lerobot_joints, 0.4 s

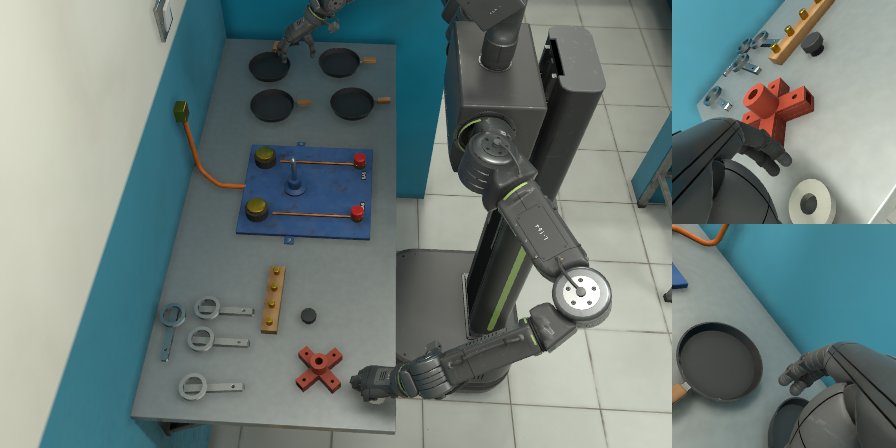R joints 107 82 -122 105 81 -38 12, 502 -393 118, 0 0 -100, 97 26 0, 68, tips 13 -1 105, 20 80 105, 5 80 105, -8 34 55, -18 33 50. L joints 96 123 -123 104 111 -35 -52, 262 539 25, 0 0 -100, -97 26 0, 57, tips 13 -5 104, 20 -74 106, 5 -74 105, -8 -34 55, -18 -33 49. Torso joints 718. Base. Camera 321 1041 1279, 3 -59 -81, -100 -5 0
{"right_j1.pos": 107.2, "right_j2.pos": 81.9, "right_j3.pos": -122.1, "right_j4.pos": 104.8, "right_j5.pos": 81.1, "right_j6.pos": -38.0, "right_j7.pos": 11.9, "right_grip.pos": 84, "right_thumb_x.pos": 12.8, "right_thumb_y.pos": -0.8, "right_thumb_z.pos": 104.5, "right_index_x.pos": 19.7, "right_index_y.pos": 79.6, "right_index_z.pos": 105.4, "right_middle_x.pos": 5.1, "right_middle_y.pos": 79.6, "right_middle_z.pos": 105.2, "right_ring_x.pos": -8.2, "right_ring_y.pos": 33.8, "right_ring_z.pos": 55.3, "right_little_x.pos": -17.7, "right_little_y.pos": 32.8, "right_little_z.pos": 50.4, "left_j1.pos": 96.1, "left_j2.pos": 122.6, "left_j3.pos": -123.1, "left_j4.pos": 104.1, "left_j5.pos": 111.0, "left_j6.pos": -35.0, "left_j7.pos": -51.8, "left_grip.pos": 70, "left_thumb_x.pos": 12.8, "left_thumb_y.pos": -4.8, "left_thumb_z.pos": 104.1, "left_index_x.pos": 20.0, "left_index_y.pos": -73.8, "left_index_z.pos": 105.6, "left_middle_x.pos": 4.9, "left_middle_y.pos": -74.3, "left_middle_z.pos": 105.2, "left_ring_x.pos": -8.3, "left_ring_y.pos": -33.6, "left_ring_z.pos": 55.3, "left_little_x.pos": -18.2, "left_little_y.pos": -33.0, "left_little_z.pos": 49.4, "t1.pos": 718.1, "forward.pos": 0.0, "left.pos": 0.0, "turn_left.pos": 0.0}

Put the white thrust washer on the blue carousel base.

{"right_j1.pos": 107.2, "right_j2.pos": 81.9, "right_j3.pos": -122.2, "right_j4.pos": 104.7, "right_j5.pos": 81.0, "right_j6.pos": -38.0, "right_j7.pos": 11.9, "right_grip.pos": 84, "right_thumb_x.pos": 12.9, "right_thumb_y.pos": -1.1, "right_thumb_z.pos": 104.5, "right_index_x.pos": 19.7, "right_index_y.pos": 79.7, "right_index_z.pos": 105.3, "right_middle_x.pos": 5.2, "right_middle_y.pos": 79.3, "right_middle_z.pos": 105.2, "right_ring_x.pos": -8.2, "right_ring_y.pos": 33.8, "right_ring_z.pos": 55.1, "right_little_x.pos": -17.5, "right_little_y.pos": 32.8, "right_little_z.pos": 50.6, "left_j1.pos": 99.2, "left_j2.pos": 120.8, "left_j3.pos": -129.4, "left_j4.pos": 101.2, "left_j5.pos": 112.5, "left_j6.pos": -31.9, "left_j7.pos": -54.9, "left_grip.pos": 70, "left_thumb_x.pos": 12.9, "left_thumb_y.pos": -4.6, "left_thumb_z.pos": 104.0, "left_index_x.pos": 20.0, "left_index_y.pos": -73.7, "left_index_z.pos": 105.6, "left_middle_x.pos": 5.0, "left_middle_y.pos": -74.1, "left_middle_z.pos": 105.2, "left_ring_x.pos": -8.3, "left_ring_y.pos": -33.4, "left_ring_z.pos": 55.7, "left_little_x.pos": -18.0, "left_little_y.pos": -33.4, "left_little_z.pos": 49.3, "t1.pos": 718.1, "forward.pos": 0.0, "left.pos": 0.0, "turn_left.pos": 0.0}
